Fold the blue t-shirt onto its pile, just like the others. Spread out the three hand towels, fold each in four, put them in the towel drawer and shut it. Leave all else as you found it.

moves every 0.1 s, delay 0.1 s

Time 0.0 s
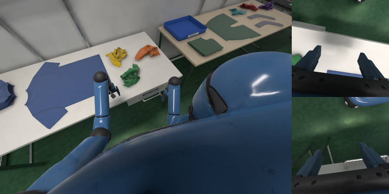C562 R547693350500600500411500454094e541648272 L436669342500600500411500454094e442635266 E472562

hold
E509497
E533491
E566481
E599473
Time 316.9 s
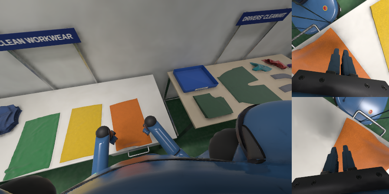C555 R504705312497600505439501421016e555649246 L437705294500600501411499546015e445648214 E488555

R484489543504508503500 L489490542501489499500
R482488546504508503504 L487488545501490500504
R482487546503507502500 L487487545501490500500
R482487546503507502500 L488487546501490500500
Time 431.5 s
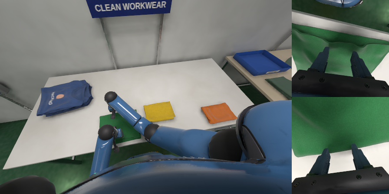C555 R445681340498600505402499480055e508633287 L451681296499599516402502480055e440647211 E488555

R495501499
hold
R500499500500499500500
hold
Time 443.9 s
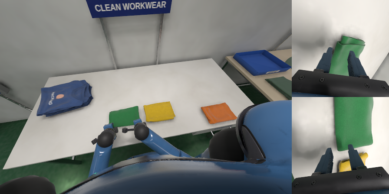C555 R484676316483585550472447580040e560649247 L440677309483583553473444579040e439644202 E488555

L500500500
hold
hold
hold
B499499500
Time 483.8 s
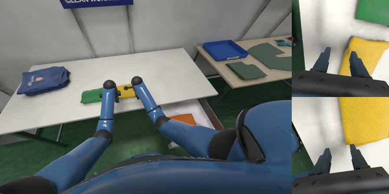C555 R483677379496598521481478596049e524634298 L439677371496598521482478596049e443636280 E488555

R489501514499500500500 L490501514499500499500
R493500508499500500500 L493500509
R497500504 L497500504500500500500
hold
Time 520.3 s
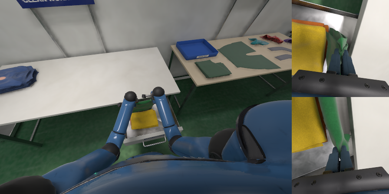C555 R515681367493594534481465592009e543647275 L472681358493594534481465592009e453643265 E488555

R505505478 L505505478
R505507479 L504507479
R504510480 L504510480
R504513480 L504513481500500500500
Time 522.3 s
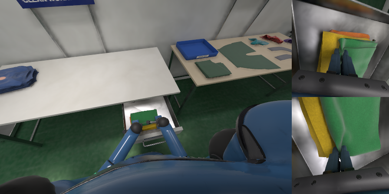C555 R523709332491591540482459589009e556648235 L480709324492591540482459589009e443650232 E488555

hold
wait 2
R500499499500500499514 L500500499500500500515
R500498499500500499505 L500499498500500500505
R501497498500500500513 L500497497500500500513
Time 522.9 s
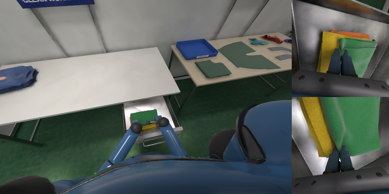C555 R522709332492591540482459589009e557647235 L480709324492591540482459589009e443650232 E488555

R501495498 L500495497
R501494498500500500511 L500494498499500500519
R500493498 L501492498
R500491498499500500504 L501491498500500500507
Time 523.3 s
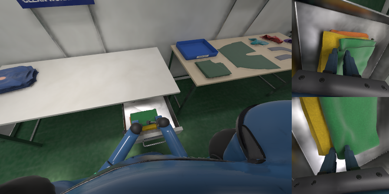C555 R523707332492591540482459589028e557647234 L479707323492591540482459590025e443650231 E488555

R500487498 L501488498
R501484497500500500504 L500485498500500500503
R501480497 L500480497
R501476497 L500476496500500500503
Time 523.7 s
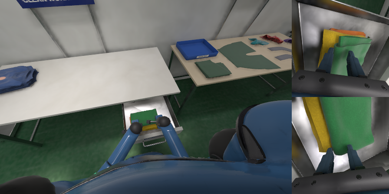C555 R523702330491591540482459590036e557647233 L480702322492591540482459589035e442650230 E488555

R501476495 L497475496500499500500
R503479492 L492475496500498500500
R506483488501500500500 L483478495500497500500
R510487484501500500495 L475481493500495501503
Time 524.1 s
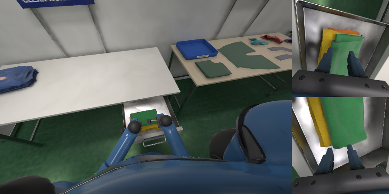C555 R524692328491591540482459589036e558646231 L478691320492591540480459589038e442650229 E488555

R513490480501500500500 L465483490500494501500
R515492477501500500491 L459485489500495500500
R515493477 L457487490500495500500
R514493479501501500497 L458488491500495501500
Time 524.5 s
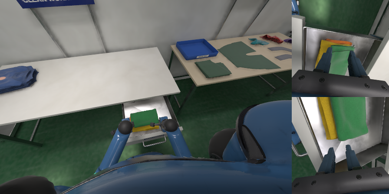C555 R529687319491591541482458589027e561643220 L464683316489591539474460588041e439649222 E488555

R512495484 L466491493500495501500
R509498489501500500500 L476495495500495500503
R504499494 L488498498
L496500499500499501500
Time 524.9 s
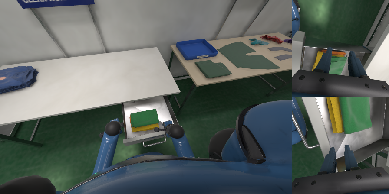C555 R534685312491590543482456588024e562638211 L449679313486591538467460585041e440648216 E488555

L500500500500499501500
hold
hold
hold
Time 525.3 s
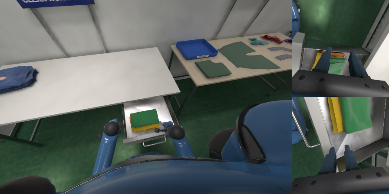C555 R534685311491590543482456588024e562637210 L448679313485591538466459585044e440648216 E488555

R501503487502500500494
R501506473504500501488
R500508466505500501500
R499511467505500501484 L500499499
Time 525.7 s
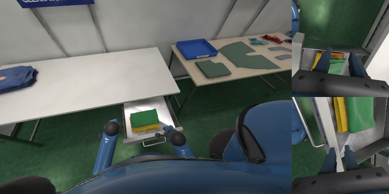C555 R535686304491588546483453587024e567633204 L448679313485591538466459585044e440648215 E488555

R499516477504500501500
R498520489504500501495
R497522495504500501500
R497522498504500501500
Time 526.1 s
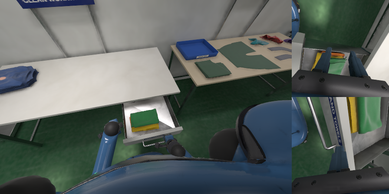C555 R534694295490585552483447583000e588625205 L448679313485591538466459585044e440648216 E488555

R498520500504500501500
R498516503503500501500
R498512506502500501500
R498508507502500500500
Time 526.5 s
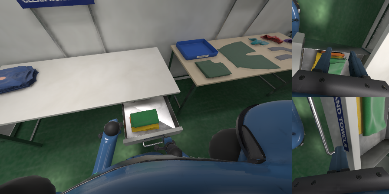C555 R533702296488582556484442580000e594626211 L448679313485591538466459585044e440648216 E488555

R497504508502500500500
R497501509
R498500510501500500500
R498500512
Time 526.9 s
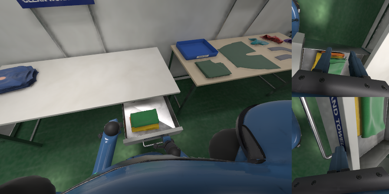C555 R532704300488580558484441579000e589628210 L448679313485591538466459585044e440648215 E488555

R497500516502500500500
R496500521502500501500
R495499526502500501500
R494499530503500500500
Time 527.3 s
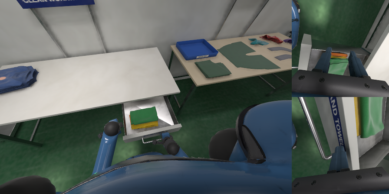C555 R530704307487579560484439578000e579631208 L448679313485591538466459585044e440648216 E488555

R493499534503500500500
R493499536503500501500
R492499539503501501500
R492499541
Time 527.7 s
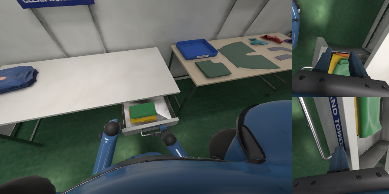C555 R527704322487577563485436575000e568638213 L448679313485591538466459585044e440648216 E488555

R492500542503500500500
R492500543503500501500
R491500543503500501500
R491500543
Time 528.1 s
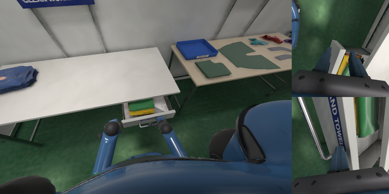C555 R524704340486574565485433573000e559645226 L448679313485591538466459585044e440648216 E488555

R492500542502500500500
R492500540503501501500
R492500537503501501500
R493499535502500500500
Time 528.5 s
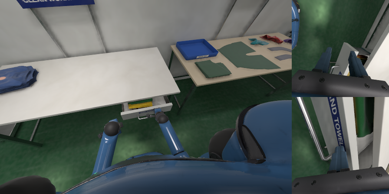C555 R520704359486572568486430570000e553649242 L448679313485591538466459585044e440648216 E488555

R494499532502500500500
R494499529503500501500
R495499524503500501500
R496499519
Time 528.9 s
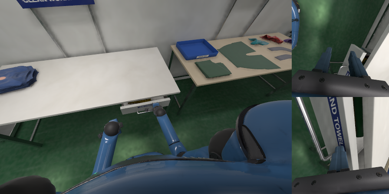C555 R517704372485570570486428568000e549650254 L448679313485591538466459585044e440648216 E488555

R497499516502500500500
R498499514
R498499512
R498500511
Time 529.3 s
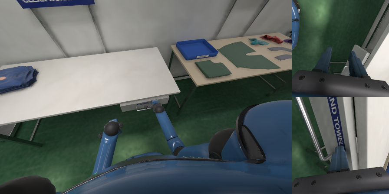C555 R516704378485568572486427567000e547650261 L448679313485591538466459585044e440648216 E488555

R498500510501500501500
R499500509
R499500506
R499500504501501500500
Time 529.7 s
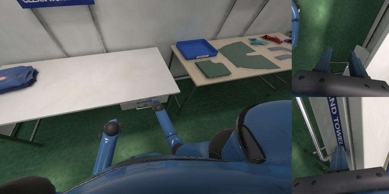C555 R515704383485568572487426566000e546649265 L448679313485591538466459585044e440648216 E488555

R500500502
R500500500
hold
hold
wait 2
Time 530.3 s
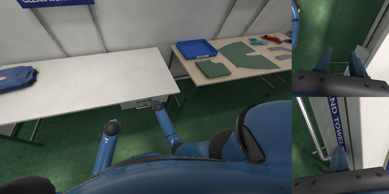C555 R515704383485567573487426566000e546649265 L448679313485591538466459585044e440648216 E488555

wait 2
R499500500
R499500501
R499500503
hold
R500499501
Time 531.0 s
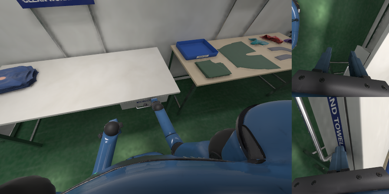C555 R515704384485567573487426566000e545649266 L448679313485591538466459585044e440648216 E488555

hold
hold
R502490492
R504480481
R506475471
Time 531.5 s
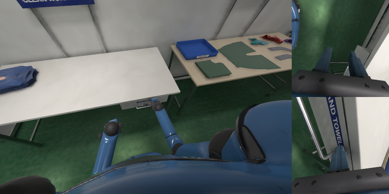C555 R515701381485567573487426566000e546649264 L448679313485591538466459585044e440648215 E488555

R507471467500500500514
R506474468497500499511
R505479471494500498522
R504482473492500498500
